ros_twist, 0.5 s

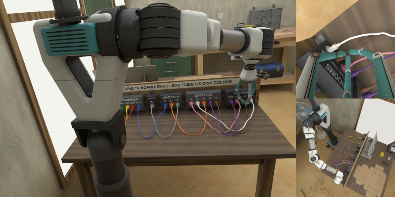R 678 -507 63, 12 1 -99, -60 80 -6, 8, tips 0 -5 198, 12 10 200, -3 10 198. Base. Camera -497 -338 616, 87 29 -40, 27 -96 -11

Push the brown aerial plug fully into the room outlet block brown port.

twist: {linear: {x: -0.028, y: -0.015, z: -0.008}, angular: {x: 0.00, y: 0.00, z: 0.00}}
gripper: {position: 0.006}
thumb: {thumb_x: 0.000, thumb_y: 0.000, thumb_z: 0.000}
index: {index_x: 0.000, index_y: 0.000, index_z: 0.000}
middle: {middle_x: 0.000, middle_y: 0.000, middle_z: 0.000}
cmd_vel: {linear: {x: 0.000, y: 0.001}, angular: {z: 0.004}}
